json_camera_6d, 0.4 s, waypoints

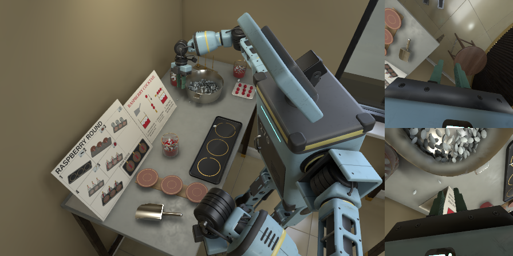R -63 -232 1577, -3 88 48, 74 34 -58, 24. L 46 317 779, -1 67 74, 21 72 -66, 27. Base. Camera 1970, 1 -68 -74
{"right": {"position": [-0.063, -0.232, 1.577], "rotation": [0.672, -0.336, 0.660, 0.740, 0.342, -0.580], "gripper": 0.024}, "left": {"position": [0.046, 0.317, 0.779], "rotation": [0.977, -0.148, 0.153, 0.212, 0.724, -0.657], "gripper": 0.027}, "base": [0.000, 0.000, 0.000]}

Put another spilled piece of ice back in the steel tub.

{"right": {"position": [-0.083, -0.211, 1.616], "rotation": [0.868, -0.122, 0.481, 0.475, 0.487, -0.733], "gripper": 0.024}, "left": {"position": [0.046, 0.317, 0.779], "rotation": [0.977, -0.148, 0.153, 0.212, 0.724, -0.657], "gripper": 0.027}, "base": [0.000, 0.000, 0.000]}
